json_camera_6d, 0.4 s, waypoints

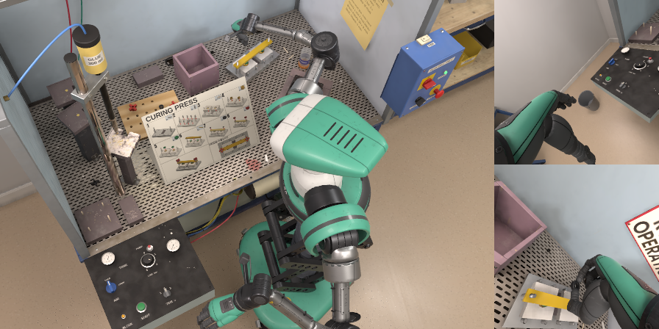R -22 -522 2174, 15 42 90, -52 -74 43, 7, tips 18 31 106, 18 61 108, 7 45 63, -10 43 56, -22 42 51. L -75 432 1493, -4 52 86, 97 -20 16, 96, tips 15 12 123, 21 -106 124, 4 -106 125, -13 -107 122, -28 -104 102. Base. Camera 1758, 4 -52 -86
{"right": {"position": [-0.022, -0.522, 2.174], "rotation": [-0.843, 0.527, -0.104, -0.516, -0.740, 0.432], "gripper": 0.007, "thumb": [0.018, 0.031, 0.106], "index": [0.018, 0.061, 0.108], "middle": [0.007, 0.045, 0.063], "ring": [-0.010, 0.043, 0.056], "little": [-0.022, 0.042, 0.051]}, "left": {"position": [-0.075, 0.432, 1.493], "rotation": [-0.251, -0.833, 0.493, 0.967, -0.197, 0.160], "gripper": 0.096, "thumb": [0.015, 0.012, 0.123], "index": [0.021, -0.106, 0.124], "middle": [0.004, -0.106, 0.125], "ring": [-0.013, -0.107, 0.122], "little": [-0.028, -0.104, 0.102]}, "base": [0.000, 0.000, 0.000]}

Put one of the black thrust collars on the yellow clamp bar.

{"right": {"position": [0.071, -0.559, 2.252], "rotation": [-0.913, 0.407, -0.033, -0.373, -0.800, 0.470], "gripper": 0.000, "thumb": [0.018, 0.035, 0.105], "index": [0.019, 0.056, 0.105], "middle": [0.007, 0.045, 0.063], "ring": [-0.010, 0.043, 0.057], "little": [-0.022, 0.041, 0.052]}, "left": {"position": [-0.075, 0.432, 1.493], "rotation": [-0.251, -0.833, 0.493, 0.967, -0.197, 0.160], "gripper": 0.096, "thumb": [0.015, 0.012, 0.123], "index": [0.021, -0.106, 0.124], "middle": [0.004, -0.106, 0.125], "ring": [-0.013, -0.107, 0.122], "little": [-0.028, -0.104, 0.102]}, "base": [0.000, 0.000, 0.000]}
